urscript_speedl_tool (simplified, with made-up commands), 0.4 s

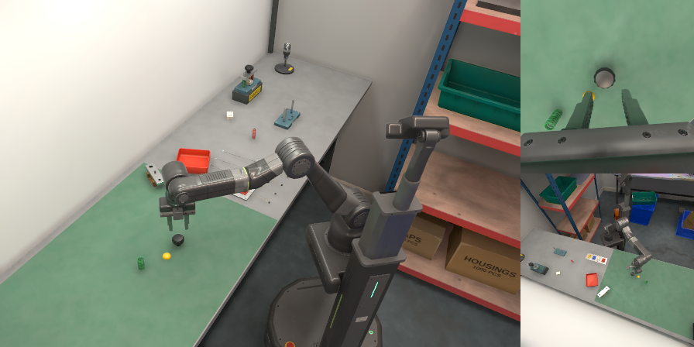R -181 1126 997, 0 100 0, 98 0 19, 40. Base. Camera 1228, 5 66 75, 100 -8 0

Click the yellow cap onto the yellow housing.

speedl(in_tool([-0.095, -0.095, 0.106, 0.01, 0.01, 0.29]), a=5)
rq_move(161)
set_base([0.000, 0.000, 0.000])
